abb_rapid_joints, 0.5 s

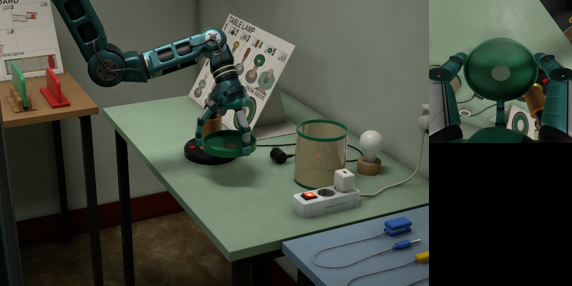R joints -3 16 90 -37 -89 -115, 497 -43 902, 1 -1 -100, -41 91 -1, 130, tips 0 -73 154, 63 37 153, -64 37 153. Torso joints 780. Base. Camera 211 -1660 1605, 14 91 -40, 99 -15 0
MoveAbsJ [-3.4,15.7,89.8,-37.3,-88.9,-115.4], vmax, fine, tool0;
g_MoveTo 130.2;
Set_thumb [0.0,-73.5,154.1];
Set_index [63.4,36.6,153.2];
Set_middle [-63.7,36.7,153.0];
Set_torso [779.8];
Set_base [0.0,0.0,0.0];

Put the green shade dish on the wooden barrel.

MoveAbsJ [-15.2,17.0,104.8,-38.2,-102.2,-125.3], vmax, fine, tool0;
g_MoveTo 115.2;
Set_thumb [0.0,-66.4,155.3];
Set_index [47.9,27.5,155.4];
Set_middle [-48.1,27.8,155.1];
Set_base [0.1,0.0,0.0];
